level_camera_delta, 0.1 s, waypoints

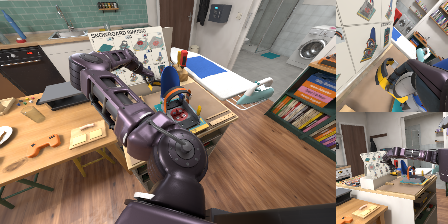R -115 378 602, -1 100 2, 90 0 44, 0, tips 12 34 104, 17 46 105, 6 45 106, -9 36 47, -18 35 43. Base. Head -78 46. Camera 512, 0 72 69, 100 0 0

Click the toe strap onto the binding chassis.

R503482492501499500501t503523489i499486494m499487493r500500500l500500500 B501500500 E502500
